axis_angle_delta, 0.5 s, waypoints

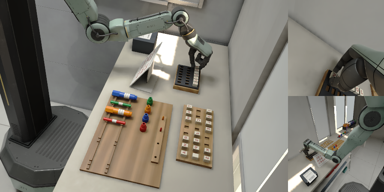R 689 255 55, 1 0 -100, 99 12 1, 5, tips 19 40 149, 21 73 150, 8 54 76, -13 52 67. Base. Camera 767 -869 805, -20 72 -67, 93 36 11

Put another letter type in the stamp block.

position: 0.0 0.0 -0.9; rotation: 0.50 -0.29 0.82 0.6; gripper: 0.0; thumb: 0.1 0.3 -0.1; index: 0.1 -0.3 -0.1; middle: 0.0 -0.1 0.0; ring: 0.0 0.0 0.0
base: 0.0 0.0 0.0
